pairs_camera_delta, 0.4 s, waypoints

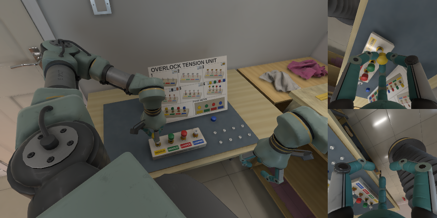R 322 202 533, 1 68 73, -64 56 -52, 36, tips 0 -26 132, 23 13 133, -23 13 133. L -39 108 642, -1 69 73, -97 -18 16, 22, tips 0 18 146, 16 -9 146, -17 -10 146. Base. Head 47 46. Camera 664, 0 -69 -73

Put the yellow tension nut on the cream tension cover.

R: position x=+0 y=+0 z=+0 thumb thumb_x=+0 thumb_y=+0 thumb_z=+0 index index_x=+0 index_y=-1 index_z=+0 middle middle_x=+0 middle_y=+0 middle_z=+0 | L: position x=+13 y=+7 z=+8 rotation rx=-0.1 ry=-8.2 rz=-9.5 grip=-15 thumb thumb_x=+0 thumb_y=-9 thumb_z=-4 index index_x=-13 index_y=+7 index_z=-7 middle middle_x=+13 middle_y=+7 middle_z=-7 | base forward=+0 left=+0 turn_left=+0.0
